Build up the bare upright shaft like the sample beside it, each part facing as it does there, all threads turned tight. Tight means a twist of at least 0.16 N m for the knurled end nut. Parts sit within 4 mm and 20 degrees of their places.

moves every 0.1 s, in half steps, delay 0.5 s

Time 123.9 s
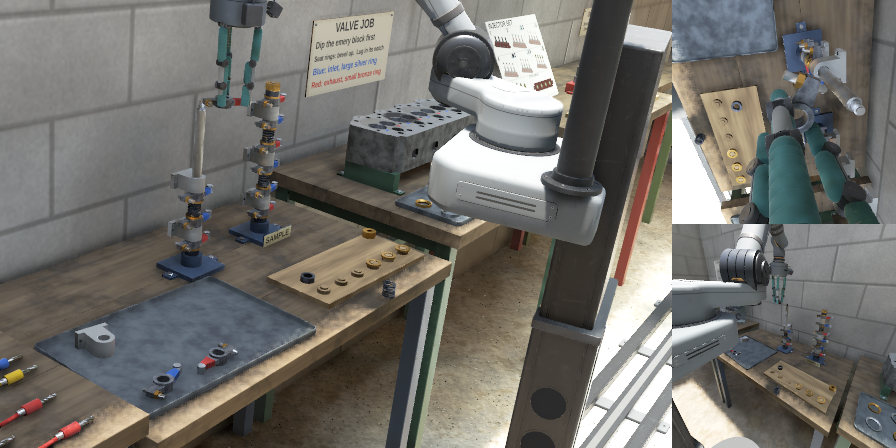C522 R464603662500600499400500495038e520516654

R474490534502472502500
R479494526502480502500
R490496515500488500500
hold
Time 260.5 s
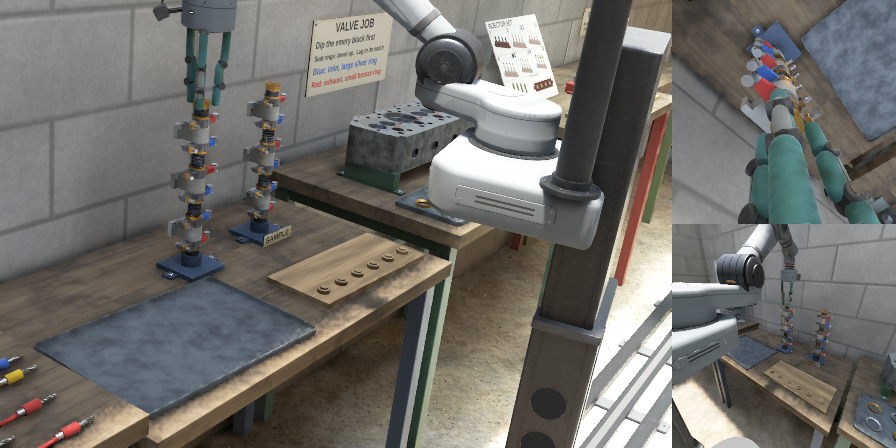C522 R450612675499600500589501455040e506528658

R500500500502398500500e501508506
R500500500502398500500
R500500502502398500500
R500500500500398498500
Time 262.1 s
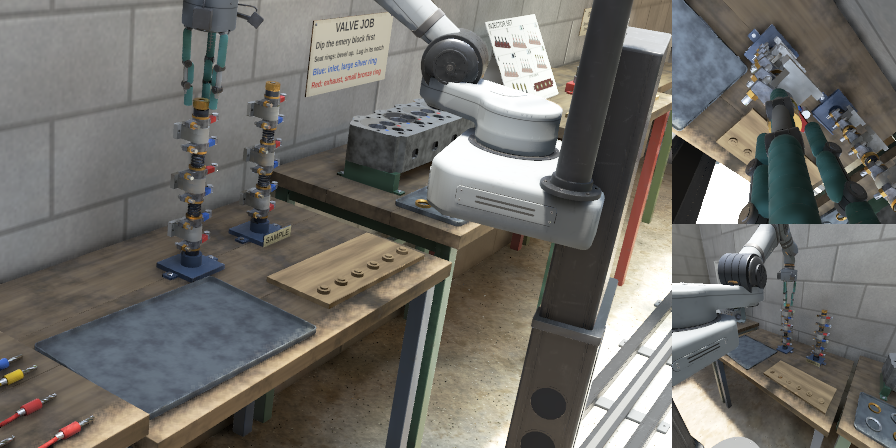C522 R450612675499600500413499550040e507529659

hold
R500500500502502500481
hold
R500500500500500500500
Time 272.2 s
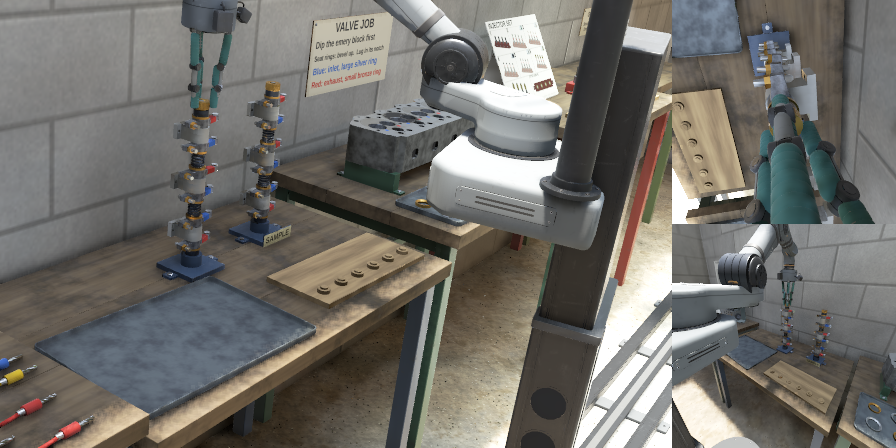C522 R449612675499600500400499503029e507530660

R502500502496602502500
R502500502498604502500
R502500502498604500500
R502500502498602500500e502504504
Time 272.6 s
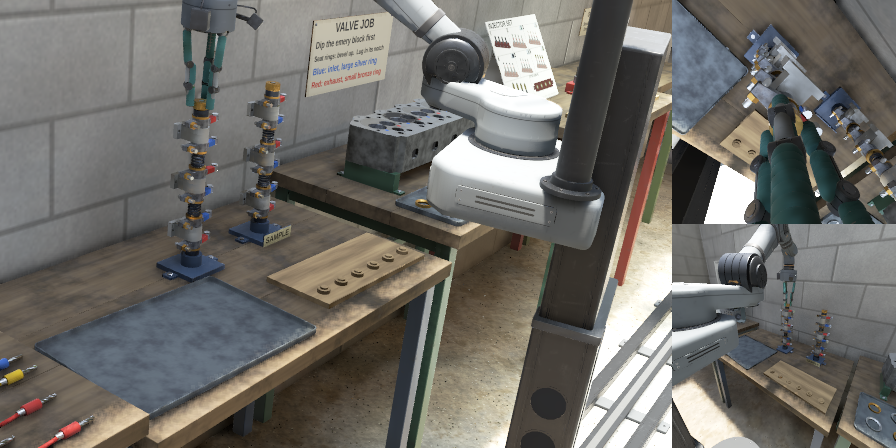C522 R449612675499600501427499569029e507530659

R502500502498602500500
R502500502498602502500
R502500502498604502500
R502500502498604500500
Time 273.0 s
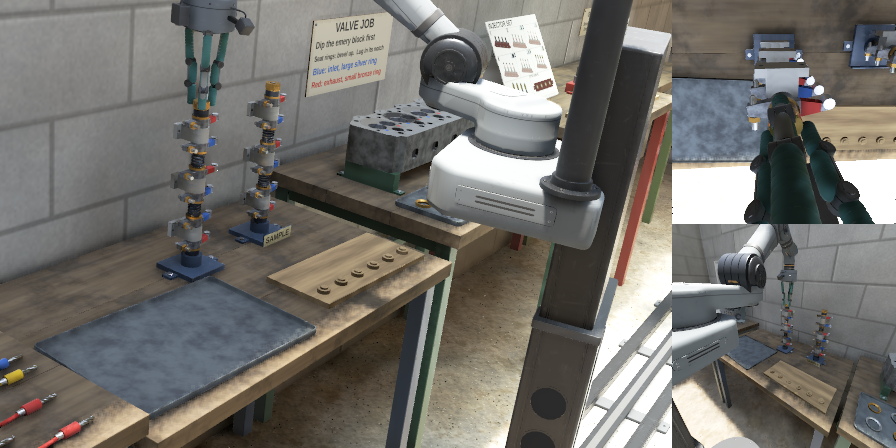C522 R449612675499600500496500600029e506529659

R502500502498602500500
R502500502498602500500
R502500502498602500500
R502500502498602500500
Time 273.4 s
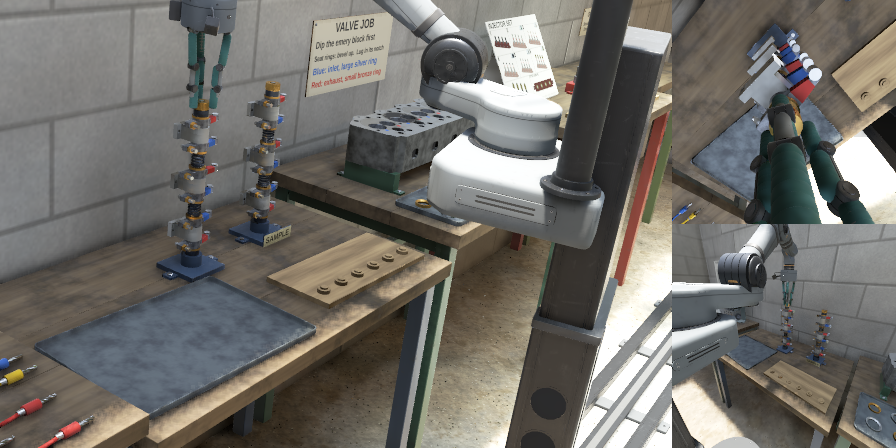C522 R449612675499600500574501568029e506529659

R502500502498602502500e502502504
R502500502498604502500
R502500502498604500500
R502500502498602500500
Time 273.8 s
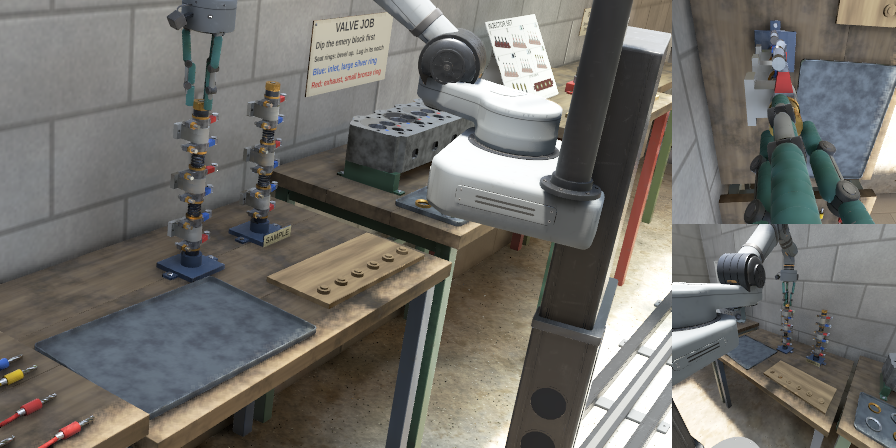C522 R449612675499600500600501506029e506529659

R502500502498604500500
R502500502498610500500
R502500502498608500500
R502500502500596500500
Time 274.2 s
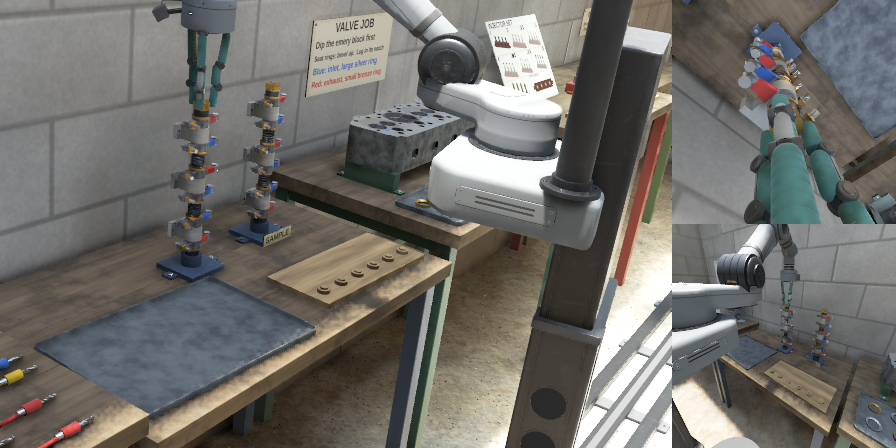C522 R449612675499600500569501428029e506529658

R502500502500578500500
R502500502500548500500
hold
R502500502500508500500
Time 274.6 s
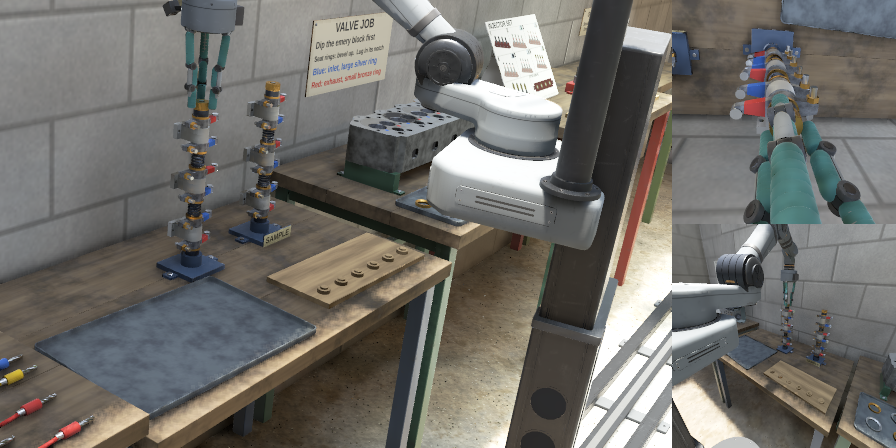C522 R449612675500600500502500400030e505528658

hold
hold
R502500502500502500515
hold
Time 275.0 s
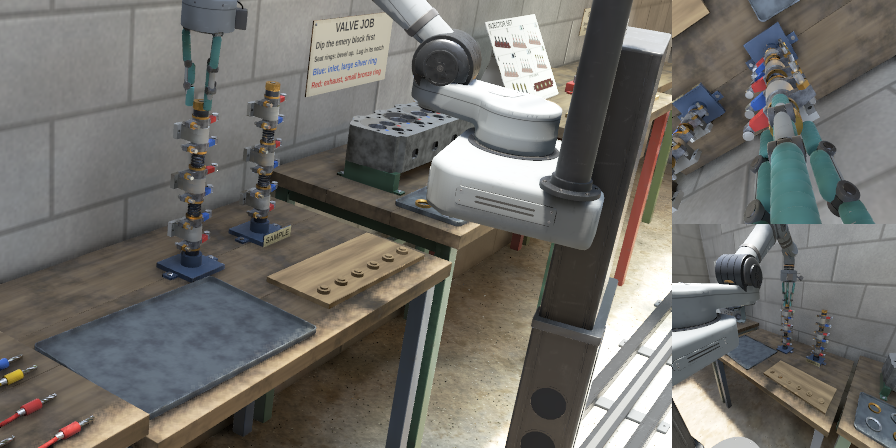C522 R449612675499600500458500409029e505527657

hold
R500500500500502500500
R498500498
hold
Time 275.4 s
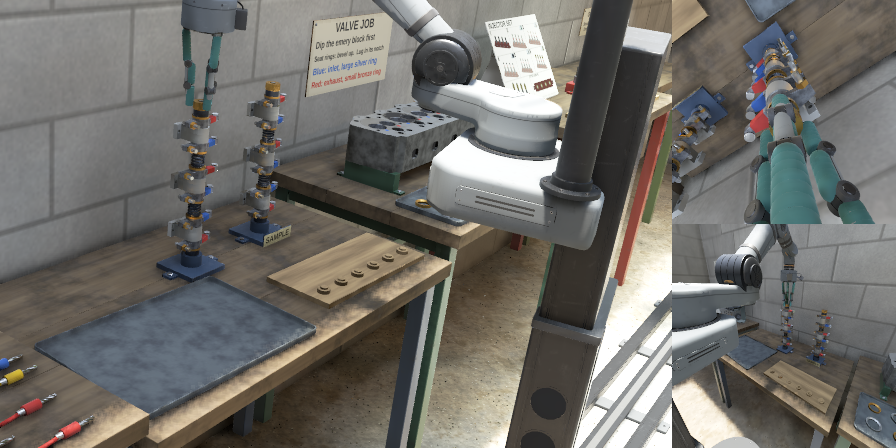C522 R449612675499600500456500410029e505527657

R500488498500500500526
R500464500
R509450493500500500540
R526452483500500500540
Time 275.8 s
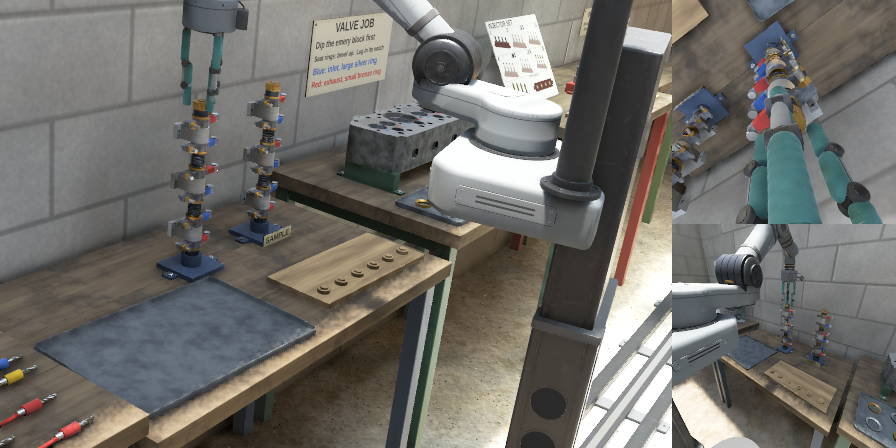C522 R450612675499600500455500411044e505527657

R546462467500498500540e550456487
R567474453500500500540
R580484446500500500536
R582486444
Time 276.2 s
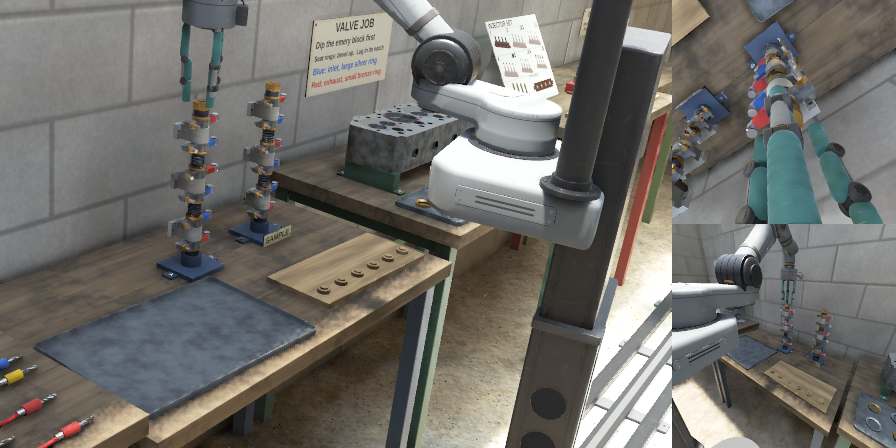C522 R450609675499600500455499411049e506526657

R572486449e560456460
R556490462e541466458
R535496471498500496500e521482470
hold
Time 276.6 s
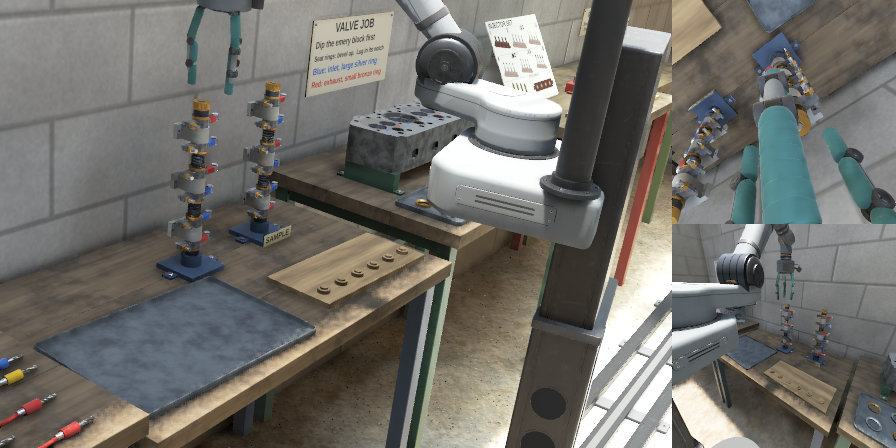C522 R459601668498600500455500411083e516516653

R504500500
hold
hold
hold
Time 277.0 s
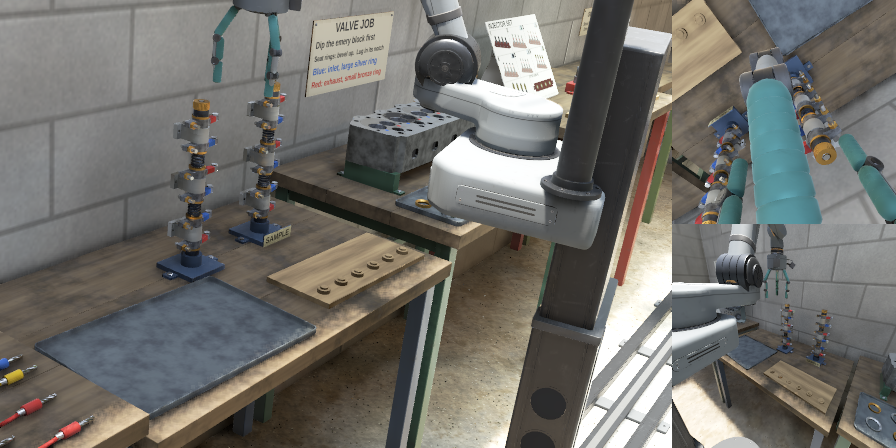C522 R475598658498600500455499411110e531506646

hold
hold
hold
hold
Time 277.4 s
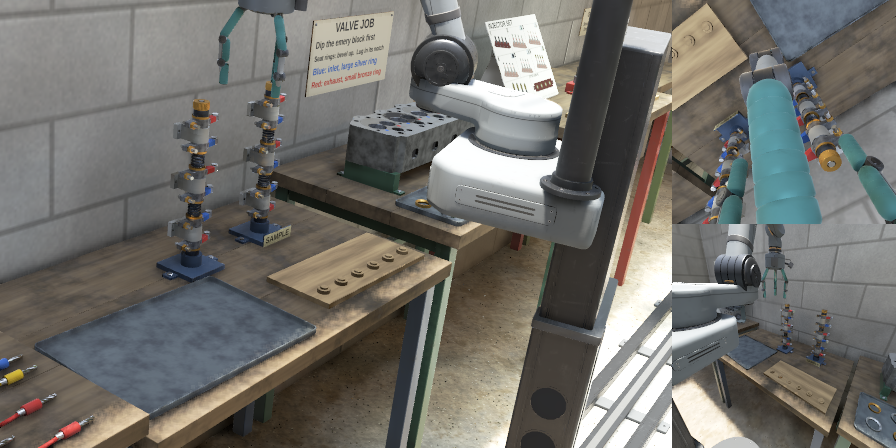C522 R477597657499600500455500411110e532506644

hold
hold
hold
hold
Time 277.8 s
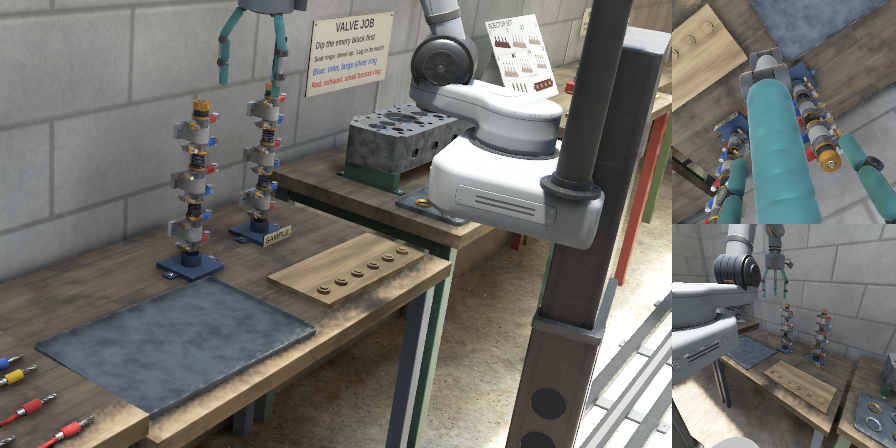C522 R477597657499600500455500411110e532506644

hold
hold
hold
hold
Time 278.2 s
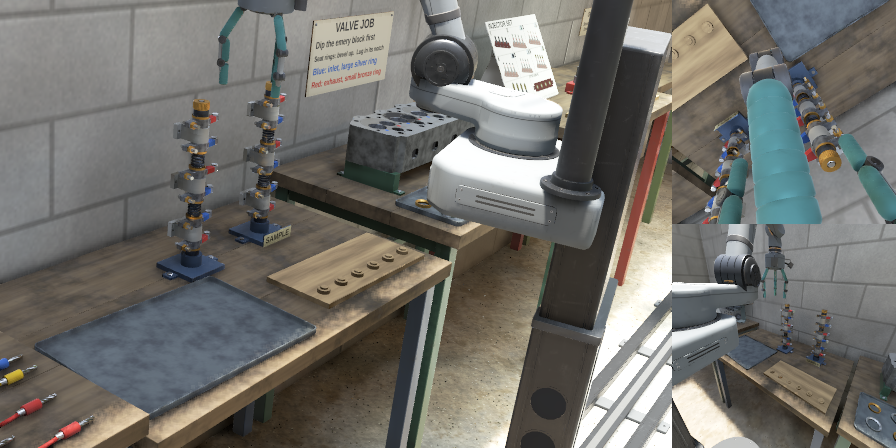C522 R476597657499600500455500411110e532506644

done
